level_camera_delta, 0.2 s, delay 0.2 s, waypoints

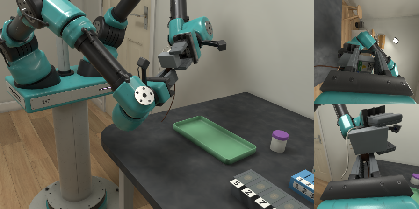R 50 279 854, 57 -33 75, 73 -22 -65, 17. L 73 220 830, -38 27 -88, -36 -92 -13, 39. Camera 478, 2 40 92, 100 -4 0

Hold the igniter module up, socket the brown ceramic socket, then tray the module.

R498492500500500500483 L500504500500500498461
